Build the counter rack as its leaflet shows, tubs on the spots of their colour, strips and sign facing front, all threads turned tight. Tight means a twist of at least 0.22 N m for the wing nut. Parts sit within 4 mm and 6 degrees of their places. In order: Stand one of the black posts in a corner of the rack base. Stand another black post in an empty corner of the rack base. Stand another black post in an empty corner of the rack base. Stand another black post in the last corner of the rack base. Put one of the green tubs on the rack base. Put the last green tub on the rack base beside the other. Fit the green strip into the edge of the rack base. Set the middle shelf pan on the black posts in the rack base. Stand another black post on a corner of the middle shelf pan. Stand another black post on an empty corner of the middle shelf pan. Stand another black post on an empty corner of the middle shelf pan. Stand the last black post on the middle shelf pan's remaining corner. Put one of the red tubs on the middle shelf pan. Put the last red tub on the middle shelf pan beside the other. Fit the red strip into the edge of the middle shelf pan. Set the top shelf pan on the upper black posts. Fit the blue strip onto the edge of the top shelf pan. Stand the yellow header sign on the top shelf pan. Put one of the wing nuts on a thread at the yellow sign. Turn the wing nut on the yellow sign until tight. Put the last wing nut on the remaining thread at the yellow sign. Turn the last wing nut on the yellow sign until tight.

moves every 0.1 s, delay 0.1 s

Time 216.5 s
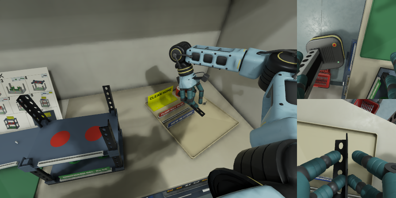C544 R546601352534588467429501430014t519485631i519515631m481507628r481493628e586545321 L379594234508600503462500593112t519567631i519434631m481434631r481566631e394554160 E468544

R433443486511487513500
R431446484511487514500
R430448482510486515500
R429451480510486516500
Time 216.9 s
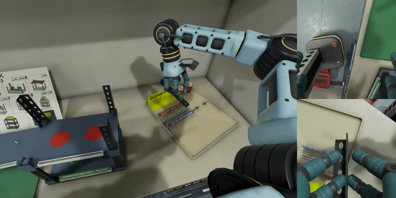C544 R528586350527594481438502422014t519485631i519515631m481507628r481493628e582539322 L379594234508600503462500593112t519567631i519434631m481434631r481566631e394554160 E468544

R427455478510485517500
R426459475510485518500
R424463473510484519500
R423467471509484520500e467479502
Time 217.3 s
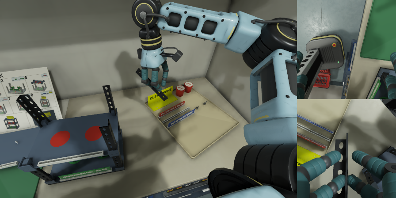C544 R503571343510599496452502412014t519485631i519515631m481507628r481493628e570531325 L379594234508600503462500593112t519567631i519434631m481434631r481566631e394554160 E468544

R423472469509484521500
R422478466508484522500
R422484463508483523500
R422490461507483524500
